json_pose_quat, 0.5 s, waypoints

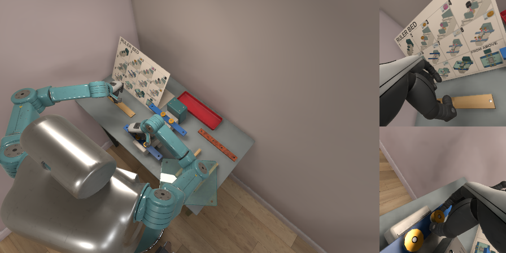R 376 17 98, 0 0 -100, 6 100 0, 17, tips 17 25 124, 15 71 126, 6 43 74. L 542 185 151, 0 0 -100, -99 -11 0, 21, tips 17 -22 106, 17 -72 107, 6 -43 74. Base. Camera 19 -303 1120, 44 7 -90, 30 -95 7
{"right": {"position": [0.376, 0.017, 0.098], "rotation": [0.001, 0.031, 1.000, -0.001], "gripper": 0.017, "thumb": [0.017, 0.025, 0.124], "index": [0.015, 0.071, 0.126], "middle": [0.006, 0.043, 0.074]}, "left": {"position": [0.542, 0.185, 0.151], "rotation": [0.001, 0.746, -0.666, 0.001], "gripper": 0.021, "thumb": [0.017, -0.022, 0.106], "index": [0.017, -0.072, 0.107], "middle": [0.006, -0.043, 0.074]}, "base": [0.000, 0.000, 0.000]}

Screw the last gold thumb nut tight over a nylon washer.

{"right": {"position": [0.375, 0.018, 0.098], "rotation": [0.001, 0.036, 0.999, -0.001], "gripper": 0.000, "thumb": [0.017, 0.045, 0.119], "index": [0.018, 0.047, 0.119], "middle": [0.006, 0.043, 0.072]}, "left": {"index": [0.016, -0.073, 0.107], "middle": [0.006, -0.043, 0.073]}}
